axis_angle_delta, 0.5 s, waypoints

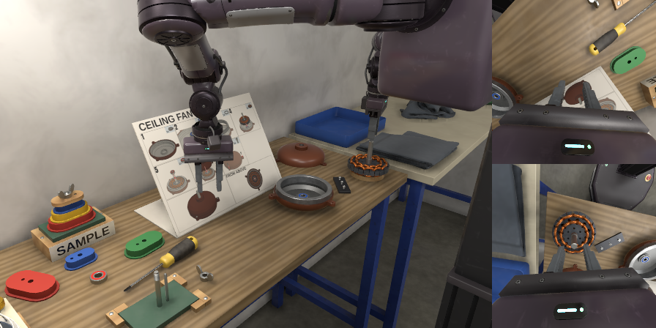R 348 -352 145, 0 0 -100, -31 95 0, 36. L 453 240 132, 0 0 -100, 59 81 0, 34. Base. Camera -215 796 577, 64 -65 -41, -71 -70 1

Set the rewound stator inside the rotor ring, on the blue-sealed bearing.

right position: -0.1 0.0 -6.0; rotation: 0.05 -0.54 0.84 0.5
left position: 0.0 0.0 0.0
base: 0.0 0.0 0.0
